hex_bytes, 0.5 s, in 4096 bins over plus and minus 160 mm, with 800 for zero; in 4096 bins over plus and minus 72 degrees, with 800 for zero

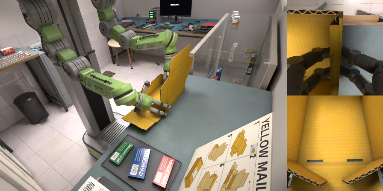R -8 513 585, 39 73 56, 82 0 -57, 126, tips 18 -92 134, 18 92 134, -18 82 140, -18 -82 140. L 115 516 763, 5 99 -16, 58 10 81, 4, tips 19 14 143, 18 -6 140, -18 -6 141, -18 14 143. Base. Camera 544, -6 61 79, 100 10 0

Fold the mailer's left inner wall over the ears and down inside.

8008008008008008000008008008008008008008008008008008008007FB8407DB8C57FE7F9FFF8008008008007E481B8007F081580080780E800800800
